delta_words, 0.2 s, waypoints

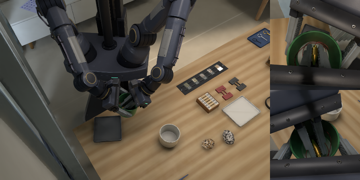R -44 850 555, 70 72 -1, -1 0 -100, 88. L -62 858 552, -68 71 -19, -32 -6 95, 13. Camera 1018, -2 80 60, 100 2 0

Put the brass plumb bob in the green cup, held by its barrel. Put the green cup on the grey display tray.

R right 0 close 8 L left 2 down 3 close 5
